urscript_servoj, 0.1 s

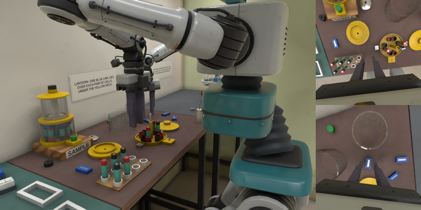R joints 104 31 -124 90 -76 64 -103, 502 -183 44, 0 0 -100, -42 -91 0, 42. L joints 112 38 -112 125 -80 73 -98, 348 132 120, 0 -1 -100, 0 -100 1, 29. Torso joints 307. Base. Camera -83 740 367, 48 -84 -25, -87 -49 -2
servoj([1.8221, 0.5372, -2.1635, 1.5684, -1.3337, 1.1228, -1.7962]) # right
rq_move(171) # right
servoj([1.9535, 0.6631, -1.9566, 2.1853, -1.4033, 1.2797, -1.7039]) # left
rq_move(197) # left
set_torso([0.307])
set_base([0.000, 0.000, 0.0000])

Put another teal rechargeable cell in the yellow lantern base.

servoj([1.8209, 0.5362, -2.1642, 1.5677, -1.3349, 1.1219, -1.7954]) # right
servoj([1.9697, 0.8281, -2.0082, 2.2542, -1.4442, 1.3021, -1.7937]) # left
set_base([0.000, 0.000, -0.0003])
